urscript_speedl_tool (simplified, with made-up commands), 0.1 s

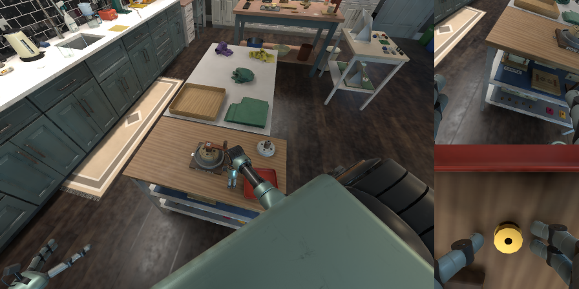R 75 823 400, 0 100 0, -3 0 -100, 50, tips 0 -34 145, 12 34 147, -12 33 146. L -506 662 70, 17 50 85, 98 -18 -9, 126, tips 0 75 145, 12 -74 147, -12 -74 147. Base. Head -30 52. Camera 841, 0 79 61, 100 0 0

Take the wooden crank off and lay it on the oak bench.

right: speedl(in_tool([0.000, 0.000, -0.017, 0.00, 0.00, 0.00]), a=5)
right: rq_move(150)
right: set_thumb([0.000, 0.000, 0.000])
right: set_index([0.000, 0.000, 0.000])
right: set_middle([0.000, 0.000, 0.000])
left: speedl(in_tool([0.000, 0.000, 0.000, 0.00, 0.00, 0.00]), a=5)
left: rq_move(0)
left: set_thumb([0.000, 0.000, 0.000])
left: set_index([0.000, 0.000, 0.000])
left: set_middle([0.000, 0.000, 0.000])
set_base([0.000, 0.000, 0.00])
set_head([0.00, 0.00])
